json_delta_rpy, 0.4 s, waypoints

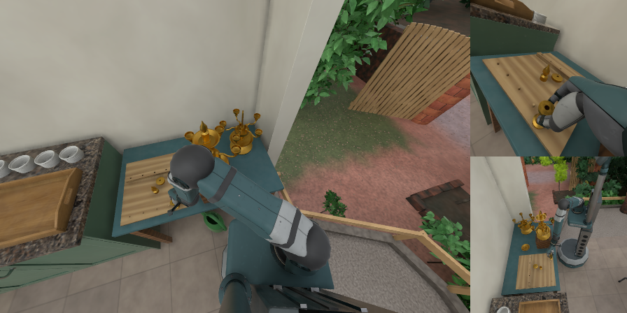R 256 516 61, -23 25 -94, 75 67 0, 8, tips 15 30 124, 15 61 125, 7 44 66. Base. Head 3 56. Camera 11 177 895, 56 3 -83, 5 -100 0

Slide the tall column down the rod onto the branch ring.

{"arm": {"position": {"x": -0.9, "y": -1.2, "z": 53.1}, "grip": 0.00, "thumb": {"thumb_x": 2.1, "thumb_y": 16.4, "thumb_z": -4.6}, "index": {"index_x": 2.7, "index_y": -16.9, "index_z": -5.9}, "middle": {"middle_x": 0.0, "middle_y": 0.0, "middle_z": -3.0}}}
